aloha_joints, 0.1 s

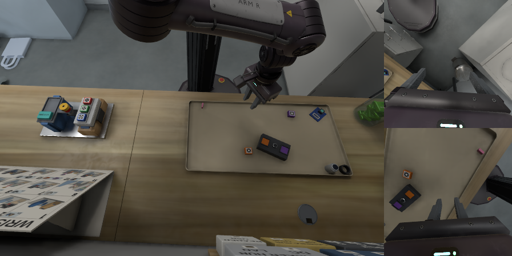R joints 74 53 -99 116 -74 -17 69, 368 -200 853, -1 0 -100, -99 15 1, 30. L joints -30 116 11 109 -63 14 121, 411 422 975, 0 0 -100, 0 100 0, 110. Torso joints 770. Base. Camera 510 -562 1353, -33 26 -91, 61 79 0
[-0.516, 2.017, 0.196, 1.895, -1.104, 0.252, 2.116, 1.00, 1.300, 0.930, -1.735, 2.021, -1.292, -0.304, 1.207, 0.28, 0.770, 0.000, 0.000, 0.000]

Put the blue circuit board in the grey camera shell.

[-0.511, 2.016, 0.194, 1.896, -1.108, 0.254, 2.115, 1.00, 1.351, 0.739, -1.787, 1.891, -1.268, -0.269, 1.226, 0.28, 0.769, 0.000, 0.000, 0.000]
